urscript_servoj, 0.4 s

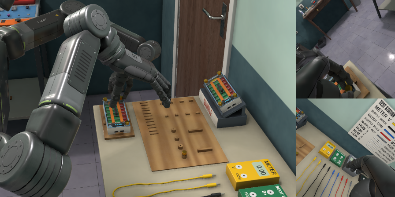R joints 125 56 -75 114 -91 99 -123, 434 -229 358, 0 0 -100, 100 0 0, 96, tips 15 -12 123, 21 106 124, 4 106 125, -13 107 122, -28 104 102. L joints 103 40 -113 77 113 -108 -159, 459 306 52, 0 0 -100, 97 -24 0, 8, tips 15 -35 124, 24 -58 125, 6 -58 125, -10 -43 56, -22 -42 51. Torso joints 218. Base. Camera 300 -1028 856, 16 84 -52, 98 -19 0
servoj([2.1860, 0.9807, -1.3111, 1.9947, -1.5895, 1.7282, -2.1398]) # right
rq_move(0) # right
set_thumb([0.015, -0.012, 0.123]) # right
set_index([0.021, 0.106, 0.124]) # right
set_middle([0.004, 0.106, 0.125]) # right
set_ring([-0.013, 0.107, 0.122]) # right
set_little([-0.028, 0.104, 0.102]) # right
servoj([1.8012, 0.6927, -1.9657, 1.3476, 1.9652, -1.8842, -2.7700]) # left
rq_move(234) # left
set_thumb([0.015, -0.035, 0.124]) # left
set_index([0.024, -0.058, 0.125]) # left
set_middle([0.006, -0.058, 0.125]) # left
set_ring([-0.010, -0.043, 0.056]) # left
set_little([-0.022, -0.042, 0.051]) # left
set_torso([0.218])
set_base([0.000, 0.000, 0.0000])

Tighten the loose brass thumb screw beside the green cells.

servoj([2.1891, 0.9801, -1.3094, 1.9939, -1.5875, 1.7308, -2.1399]) # right
servoj([1.7794, 0.8520, -1.9214, 1.2924, 2.2564, -1.6696, -2.1603]) # left
rq_move(214) # left
set_thumb([0.015, -0.031, 0.124]) # left
set_index([0.024, -0.063, 0.125]) # left
set_middle([0.006, -0.061, 0.125]) # left
set_ring([-0.011, -0.043, 0.056]) # left
set_little([-0.021, -0.041, 0.052]) # left
set_torso([0.217])
set_base([0.000, 0.000, 0.0002])
